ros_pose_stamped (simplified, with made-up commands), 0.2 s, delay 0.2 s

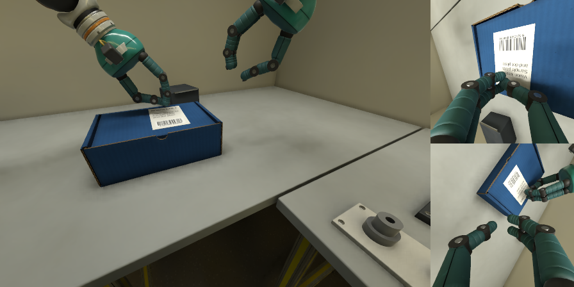R 534 -137 1007, 31 48 -82, 45 69 57, 17, tips 0 -18 146, 12 17 146, -12 16 146. L 593 25 935, 4 -57 -82, -7 82 -57, 0, tips 0 4 144, 12 -2 146, -12 -2 146. Base. Head -11 31. Camera 196 -18 1047, 84 -17 -52, -20 -98 0
right_pose: {position: {x: 0.5337, y: -0.1371, z: 1.0067}, orientation: {x: 0.271, y: 0.915, z: 0.288, w: 0.082}}
right_gripper: {position: 0.0172}
right_thumb: {thumb_x: 0.0000, thumb_y: -0.0177, thumb_z: 0.1456}
right_index: {index_x: 0.0115, index_y: 0.0167, index_z: 0.1465}
right_middle: {middle_x: -0.0115, middle_y: 0.0164, middle_z: 0.1465}
left_pose: {position: {x: 0.5927, y: 0.0252, z: 0.9349}, orientation: {x: -0.037, y: 0.953, z: -0.300, w: 0.009}}
left_gripper: {position: 0.0000}
left_thumb: {thumb_x: 0.0000, thumb_y: 0.0041, thumb_z: 0.1437}
left_index: {index_x: 0.0115, index_y: -0.0022, index_z: 0.1460}
left_middle: {middle_x: -0.0115, middle_y: -0.0020, middle_z: 0.1463}
base: {forward: 0.0000, left: 0.0000, turn_left: 0.000}
head: {pan: -0.200, tilt: 0.549}

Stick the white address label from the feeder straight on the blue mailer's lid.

right_pose: {position: {x: 0.5343, y: -0.1370, z: 1.0072}, orientation: {x: 0.268, y: 0.916, z: 0.288, w: 0.083}}
right_gripper: {position: 0.0175}
right_thumb: {thumb_x: 0.0000, thumb_y: -0.0182, thumb_z: 0.1456}
right_index: {index_x: 0.0115, index_y: 0.0168, index_z: 0.1464}
right_middle: {middle_x: -0.0115, middle_y: 0.0161, middle_z: 0.1468}
left_pose: {position: {x: 0.5281, y: 0.0117, z: 0.9272}, orientation: {x: -0.037, y: 0.953, z: -0.300, w: 0.009}}
left_thumb: {thumb_x: 0.0000, thumb_y: -0.0003, thumb_z: 0.1416}
left_index: {index_x: 0.0115, index_y: 0.0028, index_z: 0.1431}
left_middle: {middle_x: -0.0115, middle_y: 0.0027, middle_z: 0.1432}
head: {pan: -0.197, tilt: 0.549}
